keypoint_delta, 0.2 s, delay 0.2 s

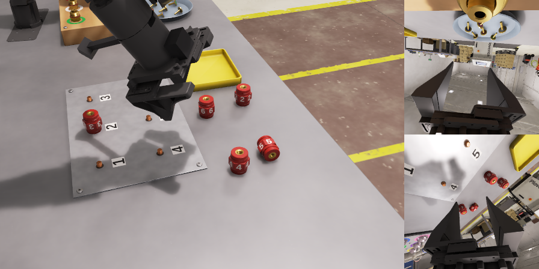R -54 348 522, 48 86 17, 29 -34 89, 60. L -162 328 1043, 89 46 4, -2 -7 100, 75. Camera 435, -1 63 78, 100 2 0

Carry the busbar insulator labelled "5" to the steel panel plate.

R576505484538478490488506505 L500500500500500500500500500
